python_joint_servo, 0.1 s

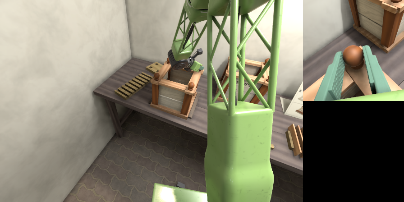R joints -17 30 121 -98 51 147, 826 36 251, 60 -62 -50, -72 -69 0, 32. Torso joints 560. Base. Camera 19 208 724, 69 12 -71, 17 -99 0
arm.servo_j([-0.292, 0.529, 2.114, -1.710, 0.891, 2.565])
arm.gripper.move(0.032)
torso.move(0.560)
base.move(0.000, 0.000, 0.000)

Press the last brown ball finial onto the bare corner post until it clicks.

arm.servo_j([-0.288, 0.539, 2.116, -1.721, 0.888, 2.580])
arm.gripper.move(0.020)
